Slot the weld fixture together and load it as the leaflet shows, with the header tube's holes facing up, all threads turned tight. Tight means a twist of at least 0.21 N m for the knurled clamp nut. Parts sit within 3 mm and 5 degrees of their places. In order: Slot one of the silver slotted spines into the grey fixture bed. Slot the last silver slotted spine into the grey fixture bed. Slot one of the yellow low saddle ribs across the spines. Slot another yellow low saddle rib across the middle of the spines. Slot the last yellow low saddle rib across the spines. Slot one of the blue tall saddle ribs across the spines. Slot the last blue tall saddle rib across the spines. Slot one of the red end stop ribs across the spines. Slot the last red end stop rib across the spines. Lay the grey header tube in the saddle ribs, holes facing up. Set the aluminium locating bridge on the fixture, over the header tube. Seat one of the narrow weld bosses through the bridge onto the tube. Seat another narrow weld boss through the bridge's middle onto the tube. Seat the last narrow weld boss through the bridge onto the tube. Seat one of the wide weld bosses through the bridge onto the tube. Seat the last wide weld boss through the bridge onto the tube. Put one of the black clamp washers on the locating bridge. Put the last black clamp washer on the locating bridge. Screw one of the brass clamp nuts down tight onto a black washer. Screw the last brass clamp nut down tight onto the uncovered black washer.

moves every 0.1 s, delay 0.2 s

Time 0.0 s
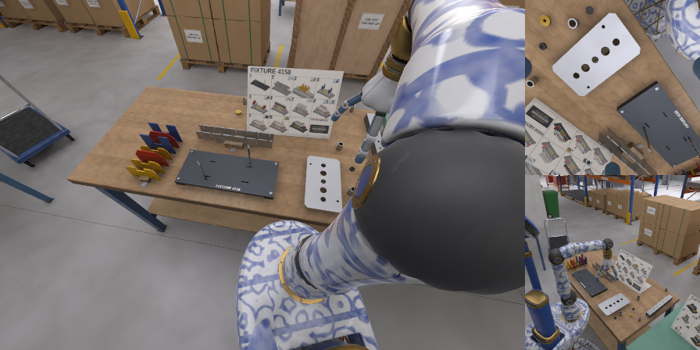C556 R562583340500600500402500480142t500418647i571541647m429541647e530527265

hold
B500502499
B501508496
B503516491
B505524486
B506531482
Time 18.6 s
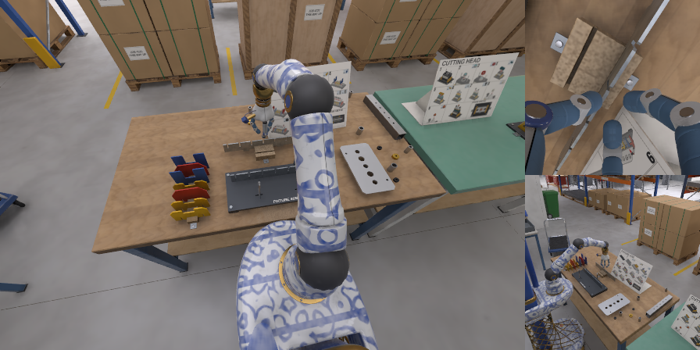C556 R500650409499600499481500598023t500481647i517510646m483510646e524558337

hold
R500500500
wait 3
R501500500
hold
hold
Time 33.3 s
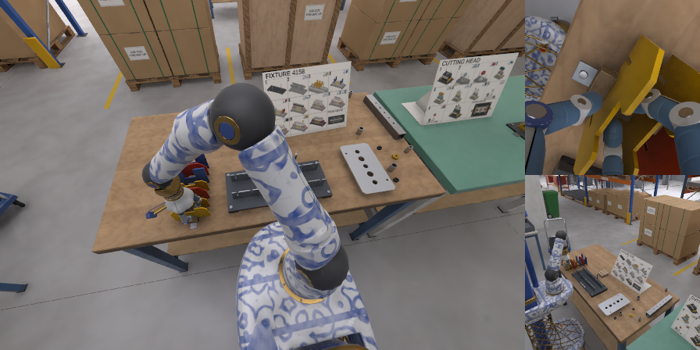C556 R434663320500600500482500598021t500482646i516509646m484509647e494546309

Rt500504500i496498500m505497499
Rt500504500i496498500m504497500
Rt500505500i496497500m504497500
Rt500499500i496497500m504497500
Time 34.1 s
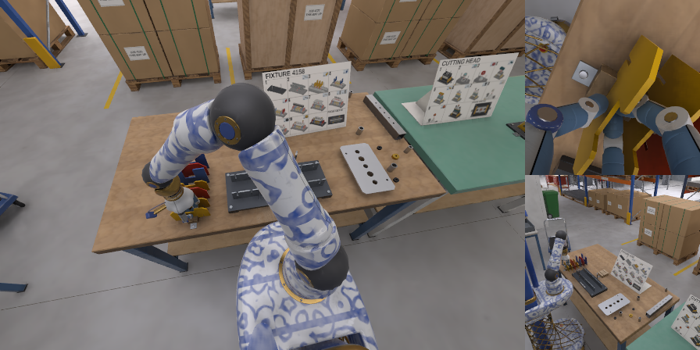C556 R434663320500600500482500598005t500487647i508505647m493505648e494546309

R500498500i471483474m528481473
R500490500m529482472
R500480501
R502470502500501501500
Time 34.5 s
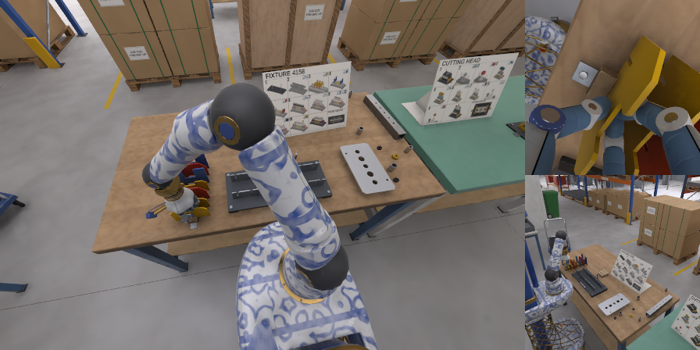C556 R434663320500600500482500598000t500491646i506504645m496504646e494546309

R506464503500503500500
R515460507500510500500
R524460511500516500500
R533462515499521500500
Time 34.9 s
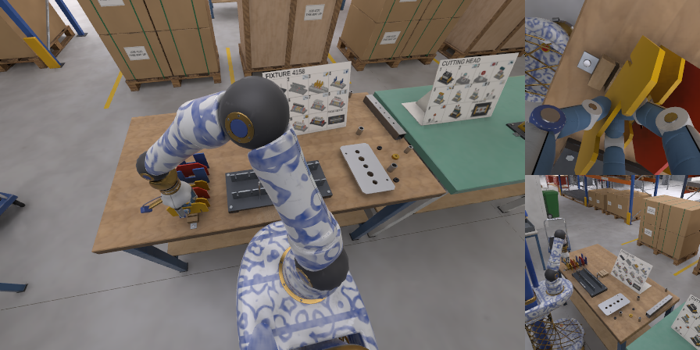C556 R435652320499600500484500599000t500491646i506505645m496504646e500542306

R538465518499524499500
R540469519499526499500
R541472519500527499500
R541474519500527499500
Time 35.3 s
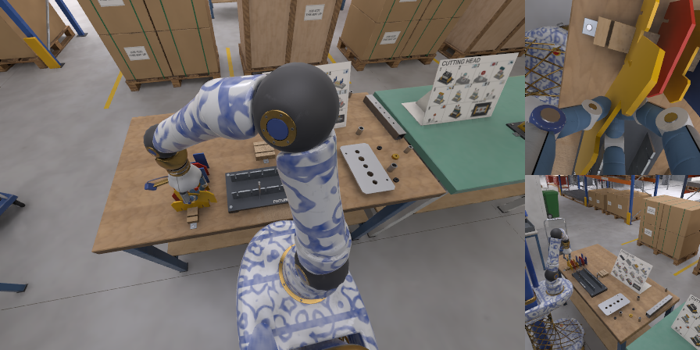C556 R448637326499600500511500599000t500491646i506505645m496504646e512533297

R541475520500527499500
R541477520499527500500
R541479520499527500500
R541482519500527499500
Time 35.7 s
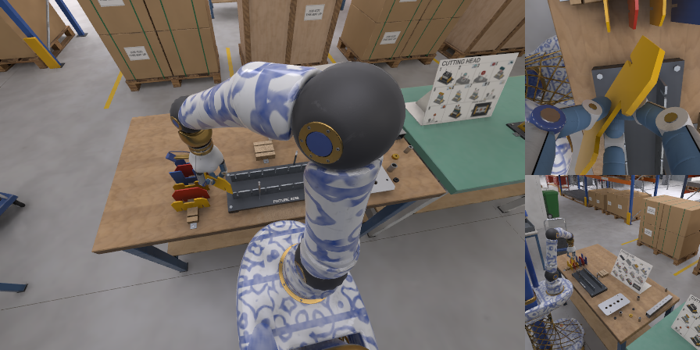C556 R464626334499600500548500588000t500491646i506504645m496504646e522529288

R541485519500527499500
R541491519500526499500
R540497519500526499500
R537506518500524499500
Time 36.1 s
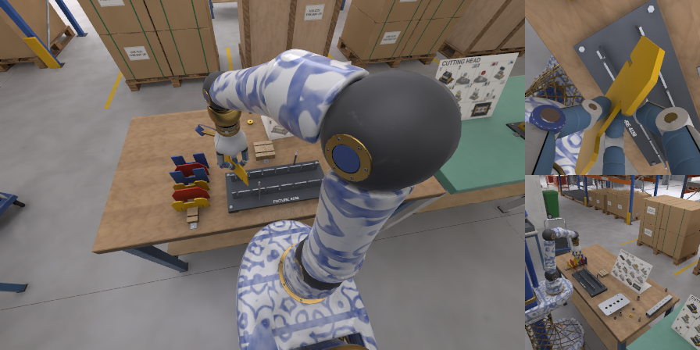C556 R481618343499600500577501563000t500491646i506504645m496504646e527527282

R533516516500522499500
R526527512500517499500
R520535509500513499500
R513539505500508500500
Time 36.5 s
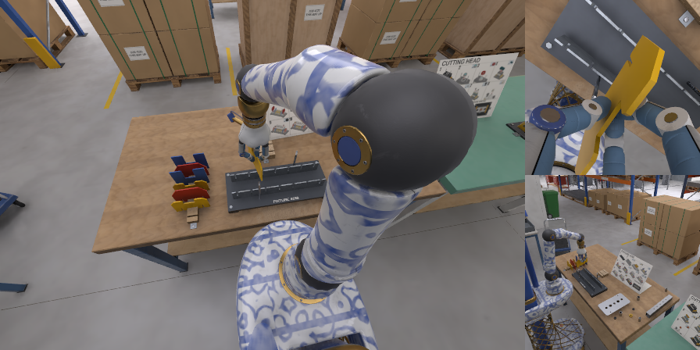C556 R496621350499600500595501533000t500491646i506504645m496505646e529527283

R507539503500505500500
R502532501
R500523500
R500511499
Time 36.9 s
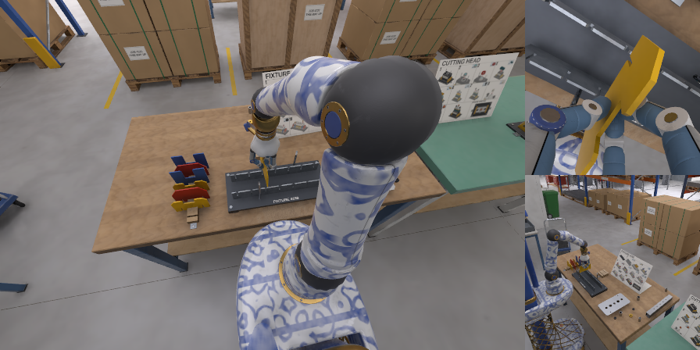C556 R502637353499600499598501519000t500491646i506505645m496505646e528529291

R500503499
R500499500501500500500
hold
R500499500
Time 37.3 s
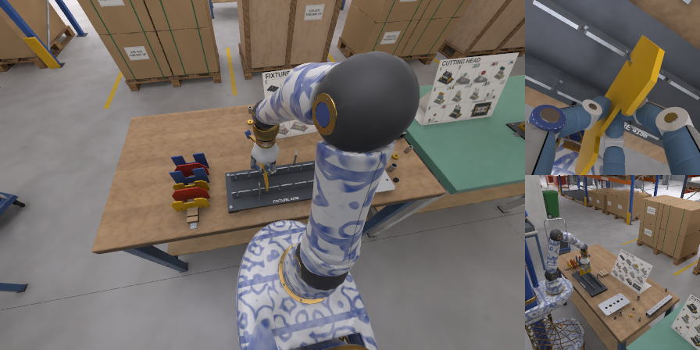C556 R503643353499600499598501519000t500491646i506505645m496505646e527530295

R500501499
R500503498500501501500
R500504498
R500504499
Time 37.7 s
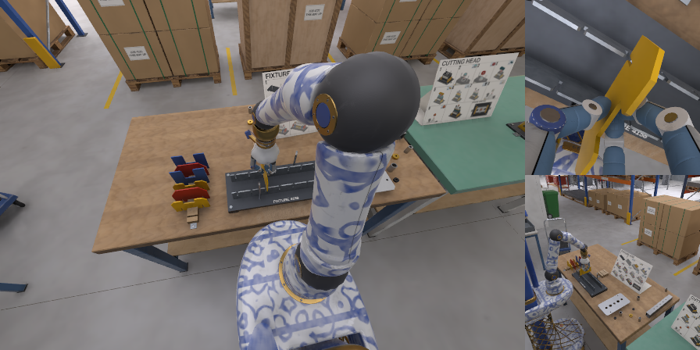C556 R503644353499600500598501519000t500491646i506505645m496505646e527530295

R500504500
R500505500
R501505500
R500505500
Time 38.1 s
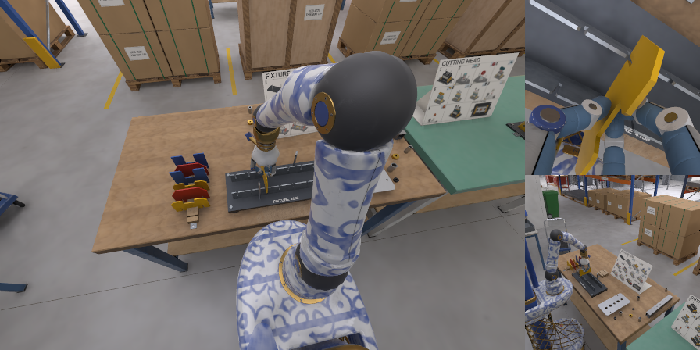C556 R502646353499600500598501518000t500491646i506505645m496505646e527530296

R500505500
R500505500
R500505500
R500505500
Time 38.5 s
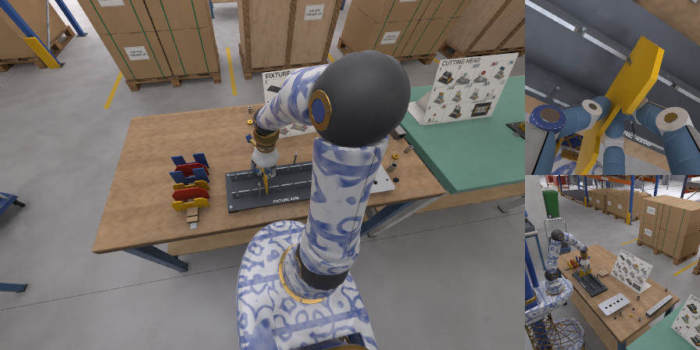C556 R502648353499600500598501518000t500491646i506505645m496505646e526531298

R500505500
R500505500
R500505500
R500504500
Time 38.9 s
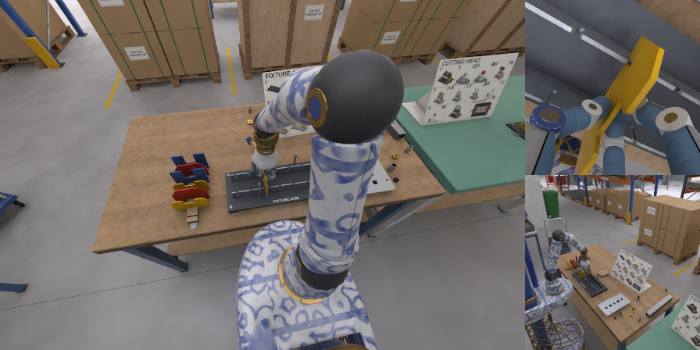C556 R502651353499600500598501518000t500491646i506505645m496505646e526532299

R500504500
R500505500
R500505500
R500505500
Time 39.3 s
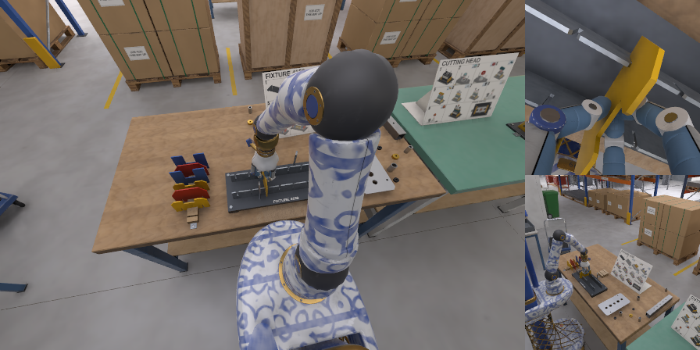C556 R502653353499600500598501518000t500491646i506505645m496505646e526532301

R500505500
R500505500
R501505500
R501505500
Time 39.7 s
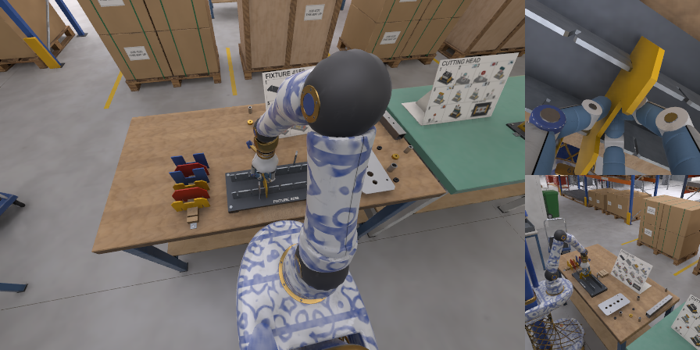C556 R502656353499600500598501518000t500491646i506505645m496505646e525533303

R500505500
R500505500
R500503500
R500499500
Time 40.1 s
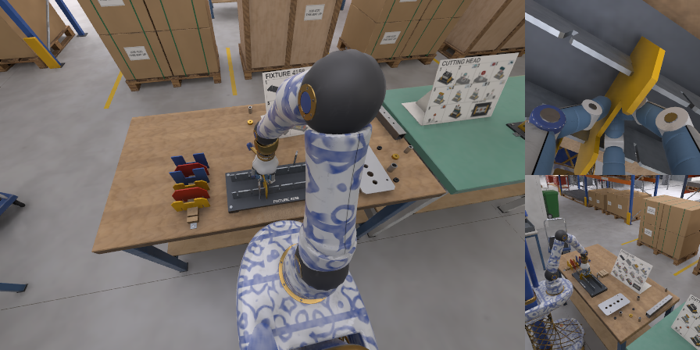C556 R503658353499600500598501518000t500491646i506505645m496504646e525534305

hold
hold
hold
hold
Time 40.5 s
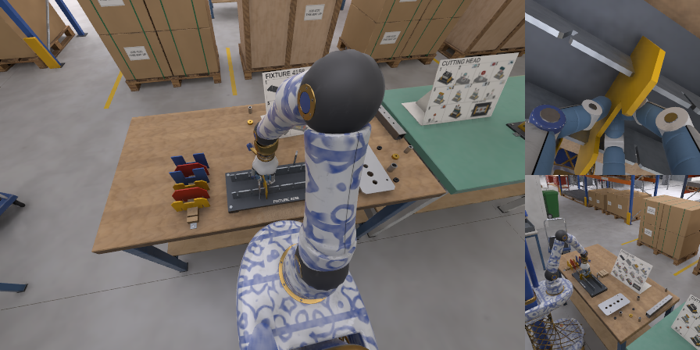C556 R503659353499600500598501518000t500491646i506505645m496505646e524534305

hold
R500499500t500521487i477485481m524484479
Rt500508496i490494494m510493494
R500498500t500499500i500501500m499500500
Rt500499500i501501500m499501500
R500497500t500499499i501501499m499501499
R500494500t500499499i501500499m499500499
R500488500t500496500i504502500m496502500
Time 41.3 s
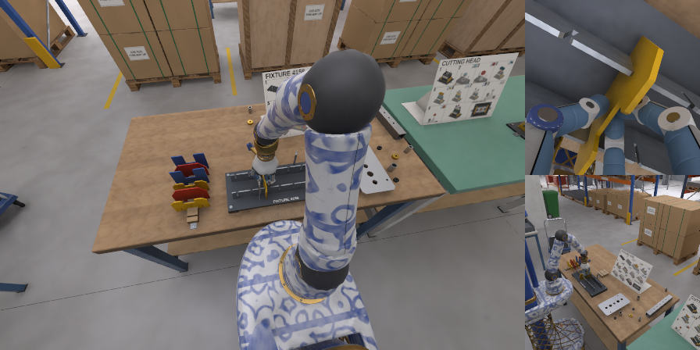C556 R503658353499600500598501518005t500488647i507506646m493506647e525534305

R500481500t500492500i506503501m492503500
R500471500t500494500i507502501m492503500
R498465499500499500500t500498500
R492466497500495500500i503501501
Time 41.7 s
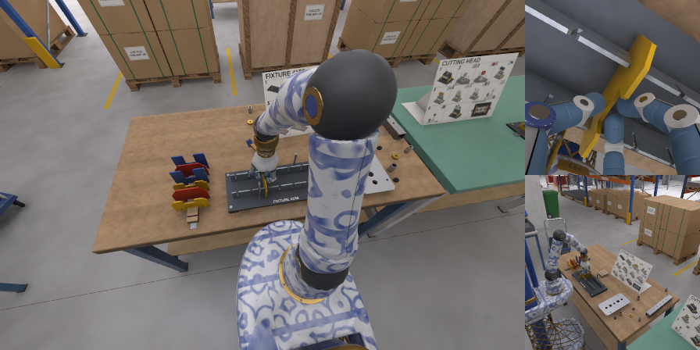C556 R503652353499600500598501518015t500482646i512508646m488508646e525532301

R483471495500490500500
R471476491500482499500
R460480487500474499500
R453486485499470500500
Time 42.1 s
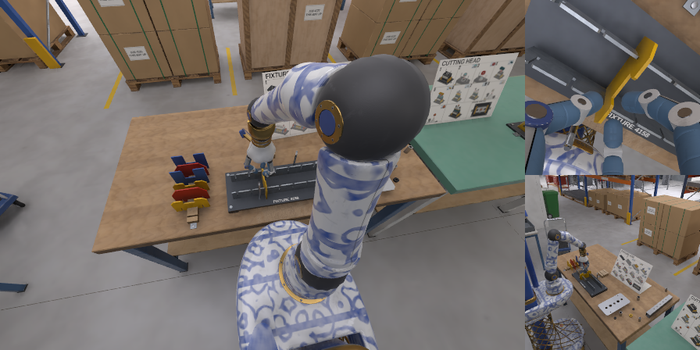C556 R498638351499600501596501528021t500482646i516509646m484510646e527529292

R450491484499468500500
R449495484500467500500
R448498484500467500500
R448500484500467500500
